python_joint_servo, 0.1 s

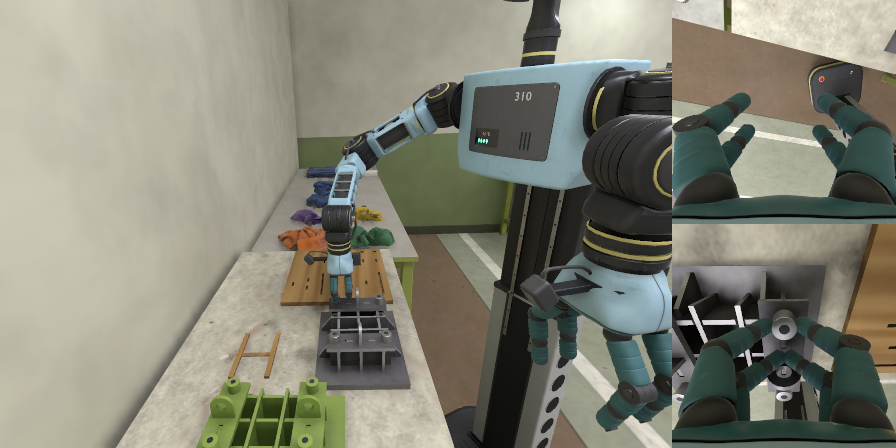R joints 52 42 -85 93 -118 72 -10, 427 -185 94, -3 0 -100, -44 -90 2, 18, tips 18 -17 131, 19 17 131, -19 7 127, -19 -6 127. L joints 82 81 -87 110 -93 87 -74, 422 379 311, 0 0 -100, -24 -97 0, 63, tips 19 39 131, 19 -40 131, -19 -40 131, -19 40 131. Torso joints 937. Base. Camera 757 512 583, -39 -85 -35, -90 43 -3
right.servo_j([0.912, 0.741, -1.492, 1.619, -2.063, 1.256, -0.180])
right.gripper.move(0.018)
right.move_thumb(0.018, -0.017, 0.131)
right.move_index(0.019, 0.017, 0.131)
right.move_middle(-0.019, 0.007, 0.127)
right.move_ring(-0.019, -0.006, 0.127)
left.servo_j([1.435, 1.411, -1.510, 1.926, -1.621, 1.510, -1.297])
left.gripper.move(0.063)
left.move_thumb(0.019, 0.039, 0.131)
left.move_index(0.019, -0.040, 0.131)
left.move_middle(-0.019, -0.040, 0.131)
left.move_ring(-0.019, 0.040, 0.131)
torso.move(0.937)
base.move(0.000, 0.000, 0.000)

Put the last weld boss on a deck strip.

right.servo_j([0.903, 0.731, -1.497, 1.600, -2.072, 1.241, -0.183])
right.gripper.move(0.002)
right.move_thumb(0.018, -0.006, 0.127)
right.move_index(0.019, -0.001, 0.123)
right.move_middle(-0.019, 0.001, 0.124)
right.move_ring(-0.019, -0.001, 0.125)
